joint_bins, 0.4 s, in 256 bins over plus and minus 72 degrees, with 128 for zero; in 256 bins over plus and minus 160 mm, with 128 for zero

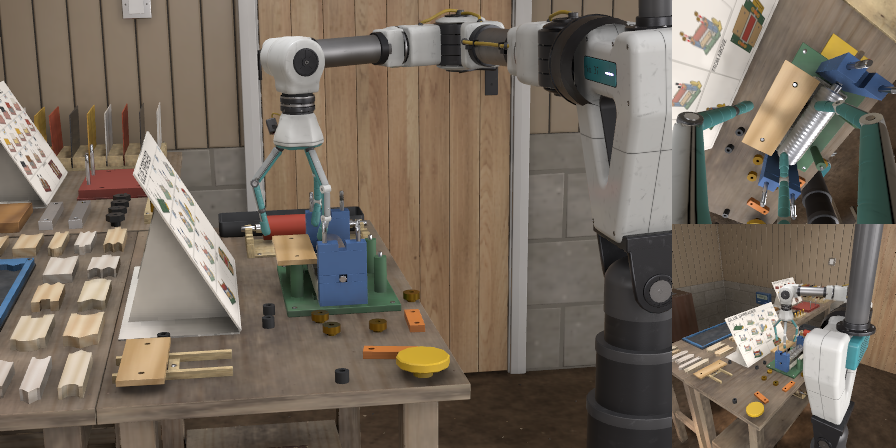R joints 91 82 -89 102 -91 89 21, 445 -431 117, 1 0 -100, -100 2 -1, 105, tips 0 -59 199, 51 30 200, -51 30 199. Torso joints 332. Base. Camera 632 1458 588, -13 -96 -24, -99 14 -2

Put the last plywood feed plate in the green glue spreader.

131 113 133 130 131 135 146 153 128 128 128 128 128 128 128 128 128 128 128 128 128
